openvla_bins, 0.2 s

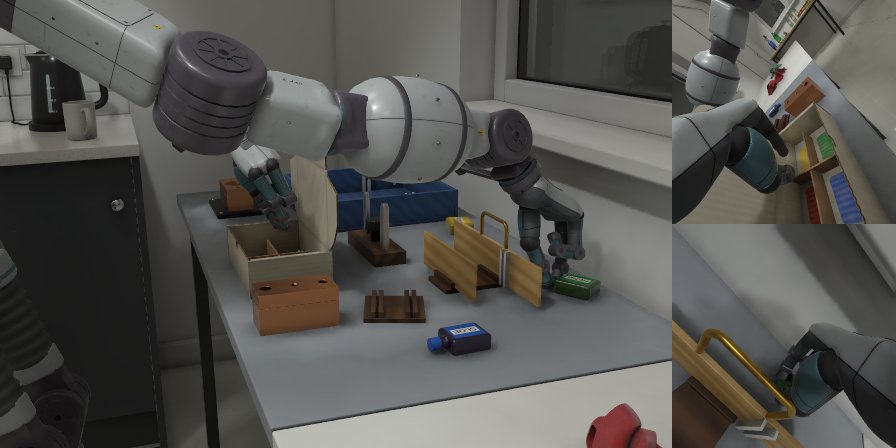R 347 81 1210, 8 99 9, 90 -11 43, 1, tips 19 42 152, 30 72 154, 9 54 84. L -95 -7 1299, 40 89 21, -39 -4 92, 6, tips 22 -40 153, 24 -77 155, 9 -54 93. Base. Camera 440, -3 -96 -27

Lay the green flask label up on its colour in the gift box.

128 122 125 128 128 128 0 129 128 127 128 128 128 128 128 125 124 120 135 127 118 128 29 128 133 128 127 123 128 128 128 128 128 128 128
